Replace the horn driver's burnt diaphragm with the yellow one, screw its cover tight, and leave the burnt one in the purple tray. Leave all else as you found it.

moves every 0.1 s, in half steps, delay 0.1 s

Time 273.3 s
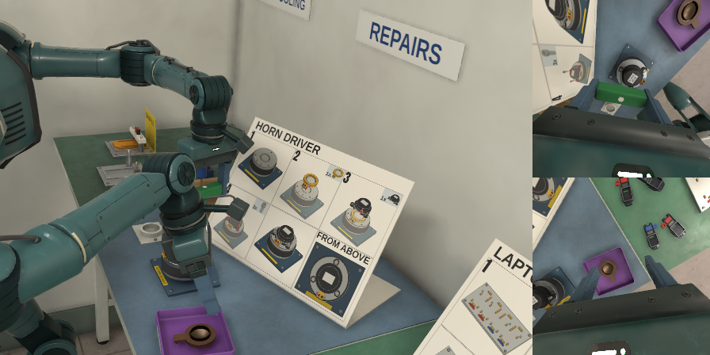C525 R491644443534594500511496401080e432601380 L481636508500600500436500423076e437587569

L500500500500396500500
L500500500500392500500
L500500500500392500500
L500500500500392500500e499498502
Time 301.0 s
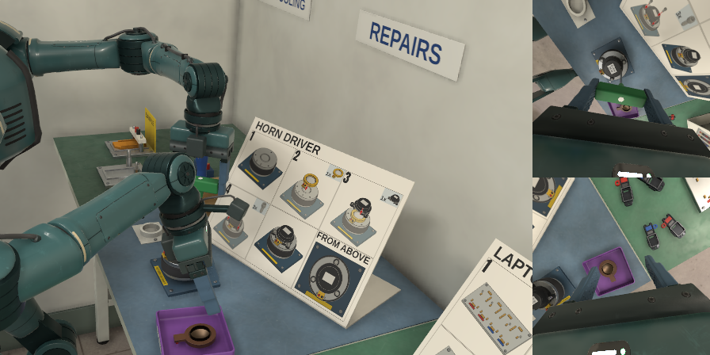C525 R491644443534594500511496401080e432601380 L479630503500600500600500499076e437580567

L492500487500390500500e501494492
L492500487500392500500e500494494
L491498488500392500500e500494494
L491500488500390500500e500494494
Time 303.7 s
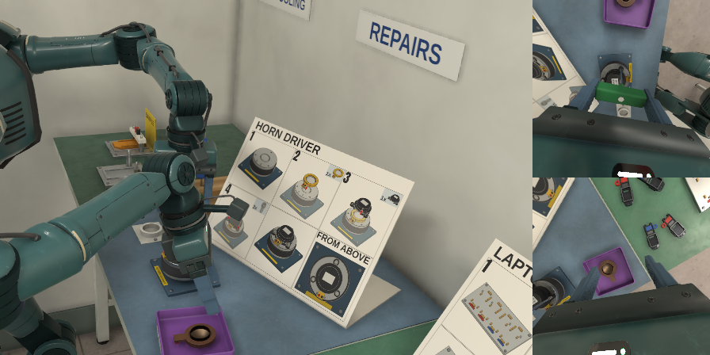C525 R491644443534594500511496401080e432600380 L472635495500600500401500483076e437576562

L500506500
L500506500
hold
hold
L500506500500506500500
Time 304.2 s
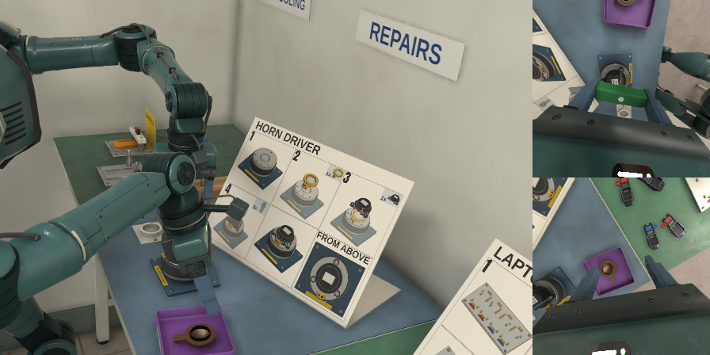C525 R491644443534594500511496401080e432600380 L472636495500600500401500483076e438577562

L500510500500518500500
L500510500500552500500
L502510501500586500500e499506502
L502510501500602500500
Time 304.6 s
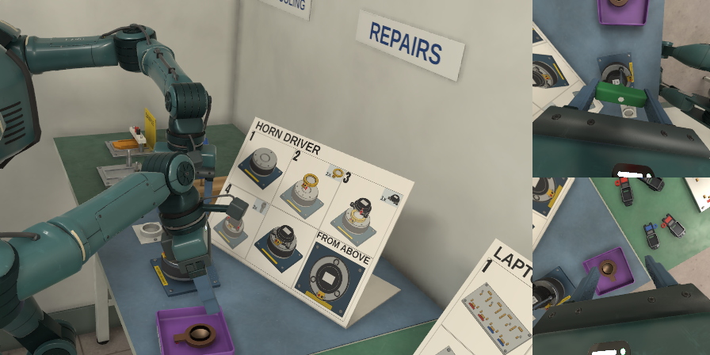C525 R491644443534594500511496401080e432601380 L472636495500600500400500510076e438577561

L502510501500604500500
L502510501500606500500
L503510499500606500500e500508500
L503510499500604500500
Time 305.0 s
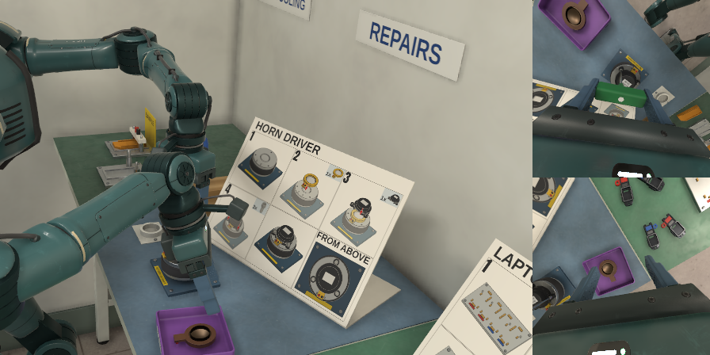C525 R491644443534594500511496401080e432601380 L472636495500600500435500576076e438579561

L503510499500604500500
L503510499498604499500
L503510499498606499500e501508503
L501510498498606499500e501506503
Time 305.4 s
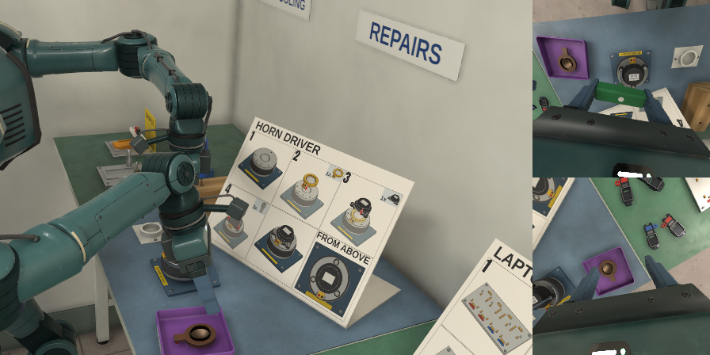C525 R491644443534594500511496401080e432601380 L472637495500600501506499600076e438580561

L501510498498604499500e501508503
L501510498498604499500e502512501
L501510498498606499500e502512501
L501510498498606499500e502512501
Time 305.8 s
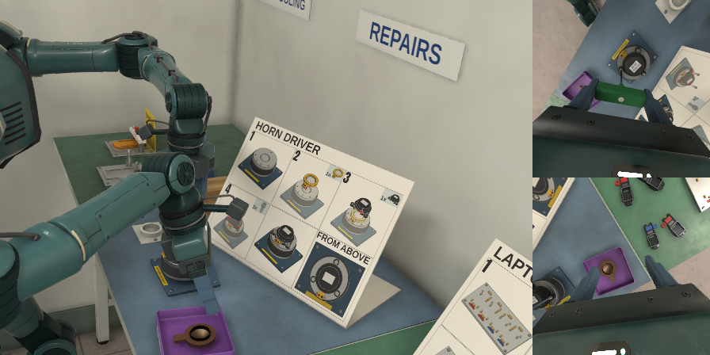C525 R491644443534594500511496401080e432600380 L472637495500600500574500567076e438581561

L501510498498606499500e501510503
Re500506500 L501510498498604499500e501506503
L501510498498604499500
L499510497500606500500
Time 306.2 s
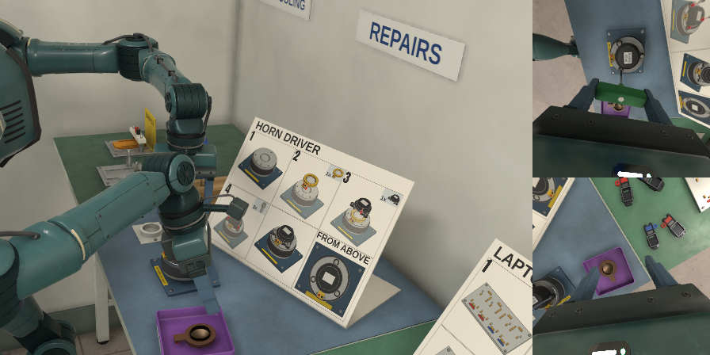C525 R491644443534594500511496401080e432601380 L472637494500600500600500497076e438582561

L499510497498606499500
L500510500498604499500
L500510500497606501500e501508503
L500510500500606500500e499500504
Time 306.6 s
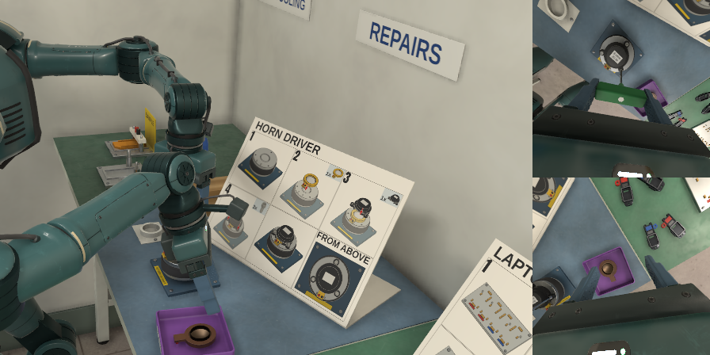C525 R491644443534594500511496401080e431600380 L472637494500600500570500428076e438584562

L498510499498606499500
L500510500498606499500
L500510500499604502500
L500510500500604500500e500504500
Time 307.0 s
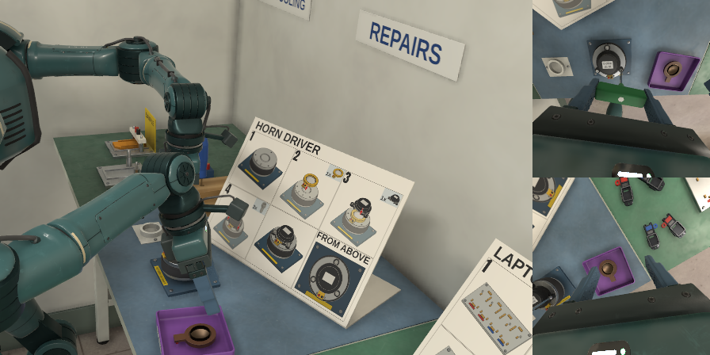C525 R491644443534594500511496401080e432601380 L472637495500600500499500400076e438584562

L500510500500606500500e499502502
L499510502498606499500e501504504
L499508502500598500500
L500504500500562500500
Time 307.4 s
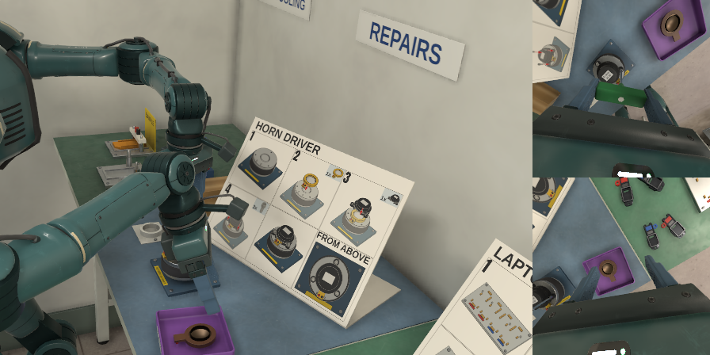C525 R491644443534594500511496401080e432601380 L472637495500600500430500428076e438584562

L502498501499524502500
L502494501
L500492500500494500500
L498496499500456500500
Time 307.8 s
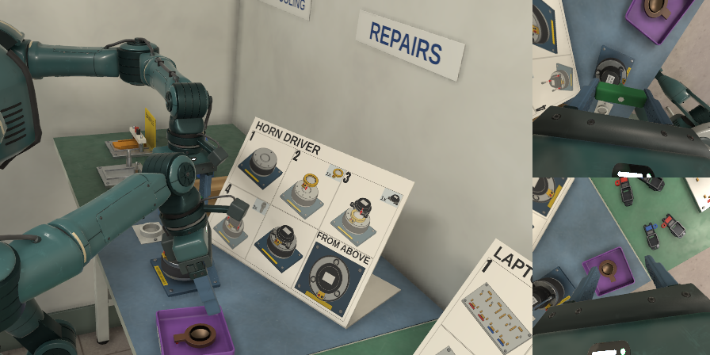C525 R491644443534594500511496401080e432601380 L472636495499600500418499442076e438584562

L498498499500416500500
L500500500500396500500e499494502
L501500498502392501500
L501500498502392501500
